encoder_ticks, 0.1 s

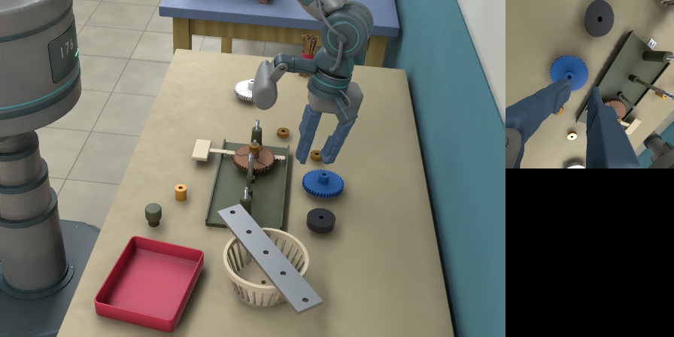R joints 15 70 62 -6 57 -115, 669 -192 74, -17 -5 -98, -95 -24 18, 30. Torso joints 256. Camera 656 -1173 771, -7 80 -60, 99 12 5
2217,2840,2757,1980,2693,735,30,256

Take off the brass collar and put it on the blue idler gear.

2218,2735,2947,1975,2596,699,30,256
